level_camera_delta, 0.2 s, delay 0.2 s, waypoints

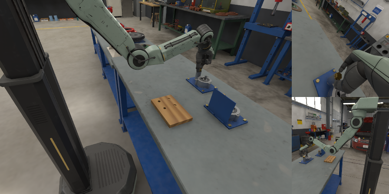R 346 420 879, 1 100 -1, 62 0 78, 17, tips 19 30 148, 20 82 150, 8 52 89, -14 48 80. Base. Camera 518, 1 60 80, 100 -1 0

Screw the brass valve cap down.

R501500500500435501501t500499500i500500500m500500500r500500500 B500500500
